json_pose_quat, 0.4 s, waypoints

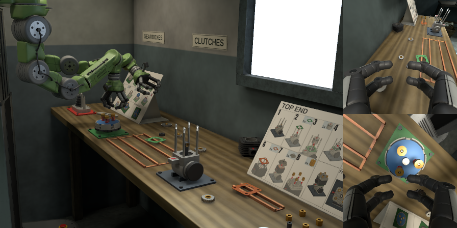R 432 56 117, 0 0 -100, -81 58 0, 28, tips 19 -22 131, 18 22 131, -18 22 131, -18 -22 130. L 634 63 200, 45 -71 -54, -84 -54 0, 28, tips 18 22 130, 18 -22 130, -18 -22 131, -18 22 130. Base. Camera 270 -1861 548, 23 95 -23, 97 -23 1
{"right": {"position": [0.432, 0.056, 0.117], "rotation": [0.000, 0.457, -0.889, 0.000], "gripper": 0.028, "thumb": [0.019, -0.022, 0.131], "index": [0.018, 0.022, 0.131], "middle": [-0.018, 0.022, 0.131], "ring": [-0.018, -0.022, 0.130]}, "left": {"position": [0.634, 0.063, 0.200], "rotation": [0.232, 0.770, -0.420, 0.421], "gripper": 0.028, "thumb": [0.018, 0.022, 0.130], "index": [0.018, -0.022, 0.130], "middle": [-0.018, -0.022, 0.131], "ring": [-0.018, 0.022, 0.130]}, "base": [0.000, 0.000, 0.000]}

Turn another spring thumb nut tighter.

{"right": {"position": [0.433, 0.055, 0.079], "rotation": [0.001, 0.426, -0.905, 0.000], "thumb": [0.018, -0.022, 0.131], "middle": [-0.018, 0.021, 0.130], "ring": [-0.018, -0.021, 0.130]}, "left": {"position": [0.634, 0.062, 0.200], "thumb": [0.018, 0.023, 0.130], "ring": [-0.018, 0.021, 0.130]}}
